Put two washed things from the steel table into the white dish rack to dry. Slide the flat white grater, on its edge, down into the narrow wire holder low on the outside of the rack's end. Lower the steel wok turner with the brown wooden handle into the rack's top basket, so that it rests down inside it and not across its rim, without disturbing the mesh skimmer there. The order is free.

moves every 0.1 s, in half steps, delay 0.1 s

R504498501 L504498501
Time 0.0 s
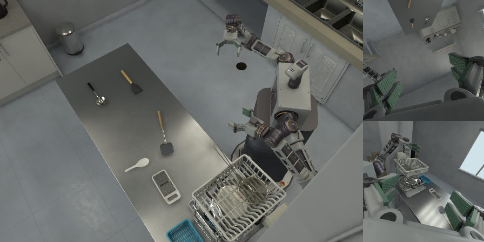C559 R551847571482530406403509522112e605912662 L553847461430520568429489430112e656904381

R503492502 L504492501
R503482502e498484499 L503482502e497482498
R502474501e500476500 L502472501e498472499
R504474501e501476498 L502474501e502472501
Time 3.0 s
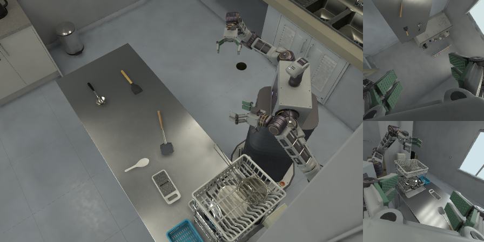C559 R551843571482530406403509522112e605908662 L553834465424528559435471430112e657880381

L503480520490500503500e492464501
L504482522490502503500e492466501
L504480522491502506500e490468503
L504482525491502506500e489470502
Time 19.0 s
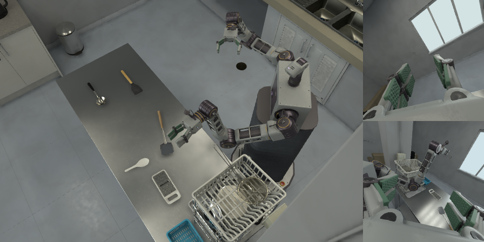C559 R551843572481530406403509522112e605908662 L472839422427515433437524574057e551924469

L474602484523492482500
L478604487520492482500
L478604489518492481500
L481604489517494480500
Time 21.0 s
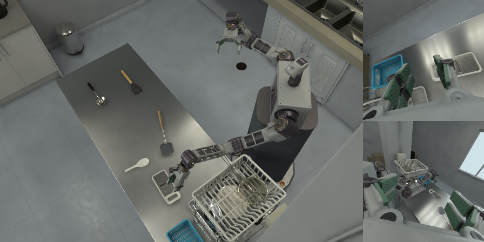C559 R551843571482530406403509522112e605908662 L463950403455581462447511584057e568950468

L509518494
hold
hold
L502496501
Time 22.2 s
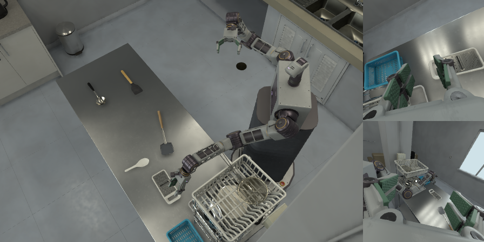C559 R551843572482530406403509522112e605908662 L464955401456582464447509584057e564943481

hold
hold
hold
R503500500 L503498500
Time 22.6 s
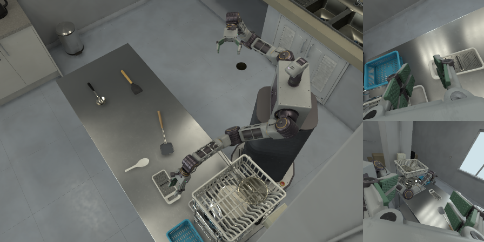C559 R551843572482530406403509522112e605908662 L464955402456582464447509585057e563941483

R503508500e500510500 L503508500e498508496
R503522500e498524499 L503522500e497524498
R503538500e497542498 L503538500e497540498
R503550500e498552499 L502548501e498548496
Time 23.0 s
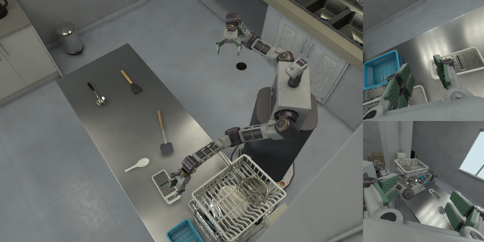C559 R551848572481530407403509522112e606913663 L464960402456582464447509585057e563946483

R503552500e501554498 L500552500e500548497
R504546498e498548499 L503546500e500544497
R504542498e497546498 L504542498e500542497
R506538499e497542498 L504536498e497540498
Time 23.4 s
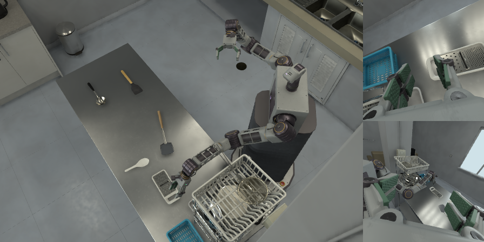C559 R551859572481530406403509522112e606923663 L464971402456582463447509585057e564956483

R504538501e495544497 L503538500e497540498
R503538500e495542497 L502538501e497540498
R501540498e497542498 L502540501e498540496
R503536500e497540498 L503536500e498538496
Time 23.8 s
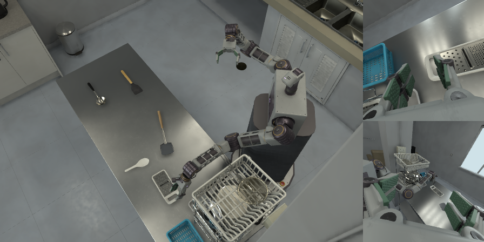C559 R551868572481530406403509522112e606932663 L464980402456582464447509585057e564965483

R503528500e492536497 L503526500e495534497
R503514500e489522495 L503512500e492522497
R504502498
hold
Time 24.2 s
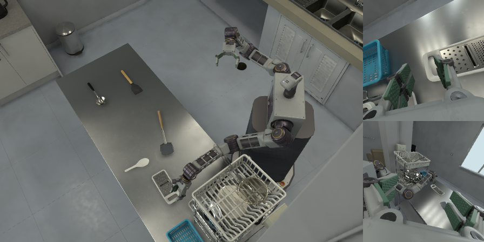C559 R551872572482530406403509522112e605937662 L464984402456582464447509585057e563971483

hold
hold
L500514500500500500478
L497528500
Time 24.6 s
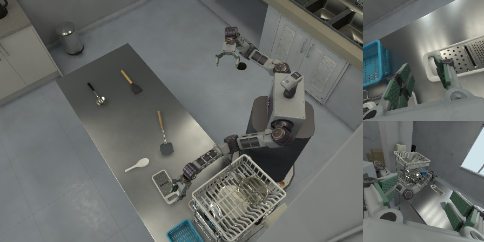C559 R551872571482530406403509522112e605937662 L464984402456582463447509585057e563970483

L494540501
R503498500 L493542500500500503500
L492538494
L491532491
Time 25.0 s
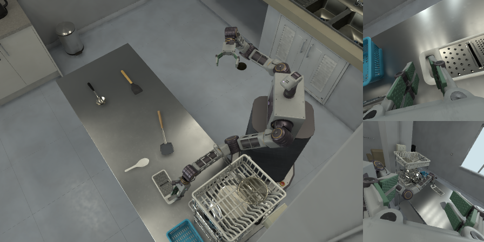C559 R551872572482530406403509522112e605937662 L462993401455582464447509584035e565973482

L488528489
L488528489500500500500
L491524489
L493520490
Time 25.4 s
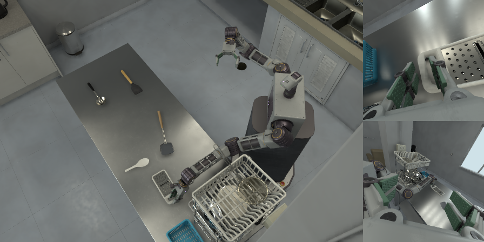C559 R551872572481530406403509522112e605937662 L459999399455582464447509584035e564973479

L496512495
hold
hold
hold
hold
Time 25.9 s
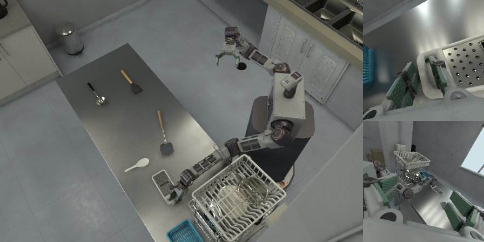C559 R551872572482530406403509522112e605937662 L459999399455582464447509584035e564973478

L501496498500500500464
hold
hold
hold
